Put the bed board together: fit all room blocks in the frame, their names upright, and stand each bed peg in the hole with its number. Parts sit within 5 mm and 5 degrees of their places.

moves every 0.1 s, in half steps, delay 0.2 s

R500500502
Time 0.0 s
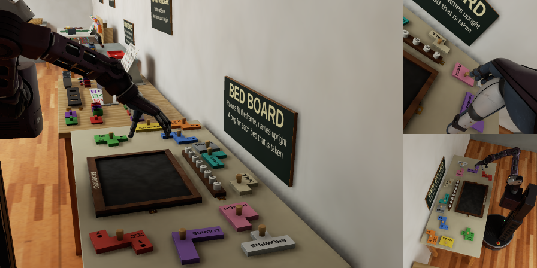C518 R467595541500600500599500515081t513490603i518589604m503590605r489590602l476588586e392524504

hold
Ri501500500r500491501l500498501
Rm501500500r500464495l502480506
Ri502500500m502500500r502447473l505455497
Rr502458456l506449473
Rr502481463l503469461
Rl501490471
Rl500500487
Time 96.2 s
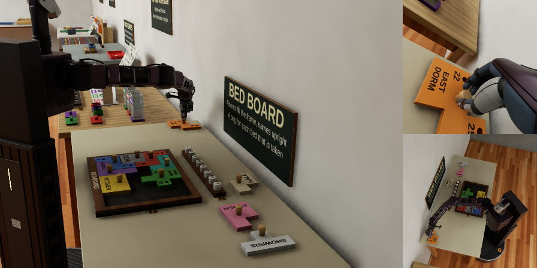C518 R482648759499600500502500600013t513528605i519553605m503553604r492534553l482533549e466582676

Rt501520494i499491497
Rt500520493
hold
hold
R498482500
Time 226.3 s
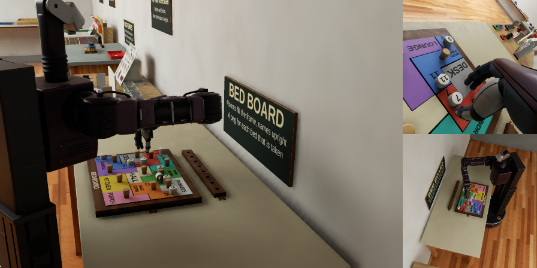C518 R452635622498600498438500578038t512514605i520565606m505564605r492534556l483533550e507580553

R518496465500462498500
R516498463500460500500
R516500463500460500500
R516500463500460500500
R516500465500462500500
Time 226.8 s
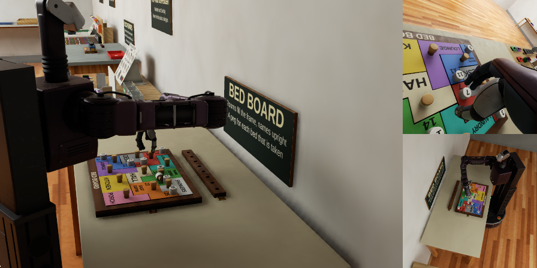C518 R457634613499600498415500553038t512514605i520565606m505564605r492534556l483533550e510582547

R516500465500462500500
R518500465500460500500
R516500463500460498500
R516500463500460498500e505498489
R516500463500460500500e503490495
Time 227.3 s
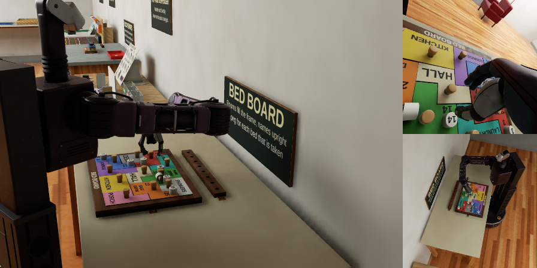C518 R462634603500600499402500520038t512514605i520565606m505564605r492534556l483533550e512585542

R516500465500462500500e506478493
R516500465500462498500e505468495
R516502465500464498500e502470500
R515506469498466500500e502470498
R511514476498474500500e499480506
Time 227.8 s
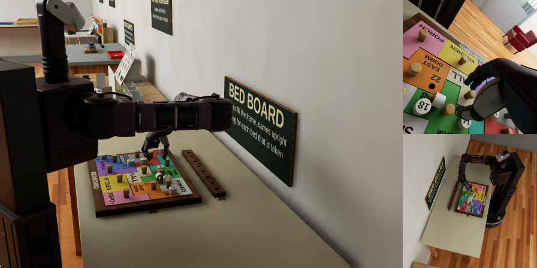C518 R467634594500600499401500485038t512514605i520565606m505564605r492534556l483533550e513579540

R505518485500482500500e500490502
R502516492
R498508498500496498500
hold
hold
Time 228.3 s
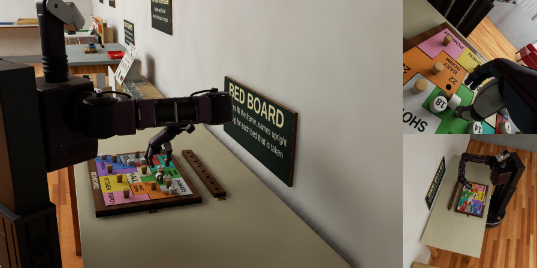C518 R469638590500600499405500470038t512514605i520565606m505564605r492534556l483533550e513577541

hold
R500506500500502500500t501502500i500498500m500498500
R502512500t501508499i500495499m500496499r500500499l500500499e500498500
R502514500500502500500t500503500i500498500m500498500r500500499l499500500e500492502
R502514502502502500500t501509499i500495499m500495499r500500499l500500499e500494502
R500518502t500502500i500498500m500499500r500500501l500500501e500506498
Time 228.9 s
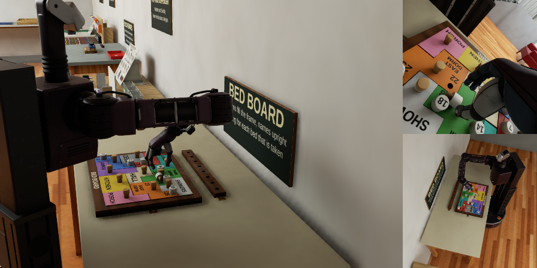C518 R469639590501600499404500471031t513519604i520561605m505562605r492534555l482533550e513576541

R500518500t500498500i500499500r500500501e500510500
R498520500i500501500e500506500
R498520500i500501500e497510503
R498518502
R496518501
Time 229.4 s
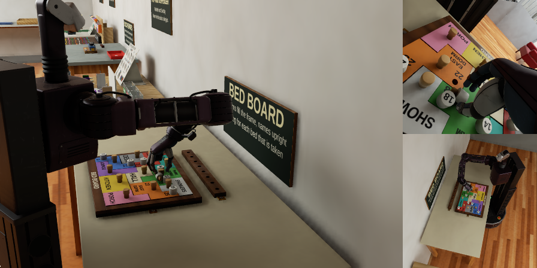C518 R470644590500600500404500472029t513519604i520560605m505560605r492534556l482533550e513578542

R496514499
R498504500
hold
hold
Rt500507501i499497501m498496501
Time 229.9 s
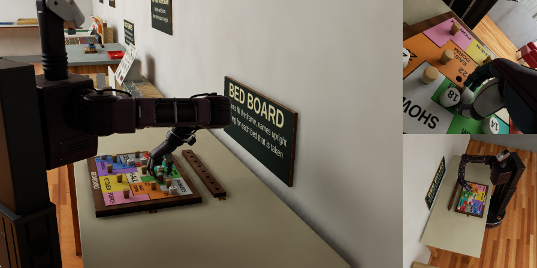C518 R470647590500600500404500472030t513518604i520560605m505560605r492534556l482533550e512580542

Rt500508500m498495500
Rt500509500i499496500m498495499
Rt501510499i499494499m499494498
Rt501512498i499494499m500494498
Rt500515497i499494499
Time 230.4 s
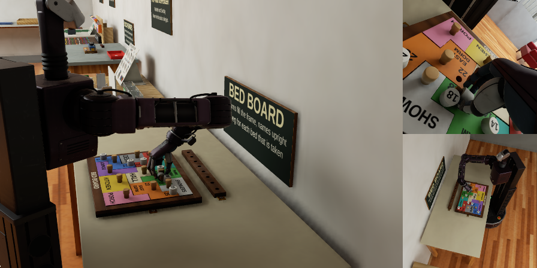C518 R470647590500600500404500472020t513524605i519558606m503556605r492534556l482533550e512580542

Ri500494499
Rt499515497
Rt498515496
hold
hold
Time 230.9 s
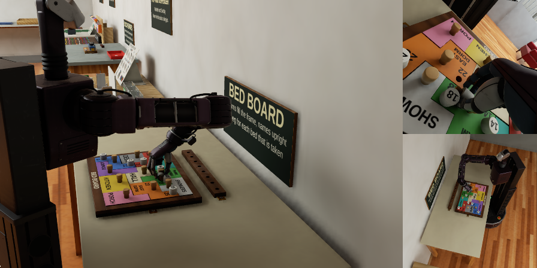C518 R470647590500600500404500472019t512526606i519558606m503556605r492534556l482533550e512580542

hold
R488496497500502500500
R479492493500504500500
R472488490500508500500
R470488487500514500500
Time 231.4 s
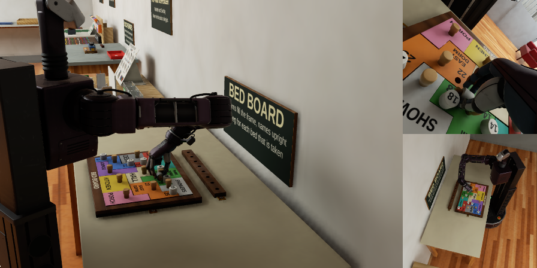C518 R468646589500600500404500473019t510526606i519557606m503557605r492534556l482533550e512580542

R474490488498516500500
R480492489500516500500
R483496492500518500500
R485498493500520500500
R486498491500520500500
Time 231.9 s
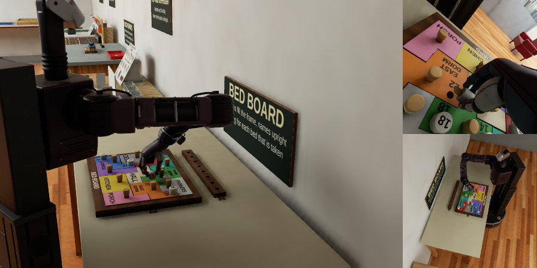C518 R462644587501600500401501487019t510526606i519557606m503557605r492534556l482533550e514578538

R486498491500520502500e506492483
R487500493500520502500e505490485
R489500495500520500500
R487500493500520500500
R487498493500520500500
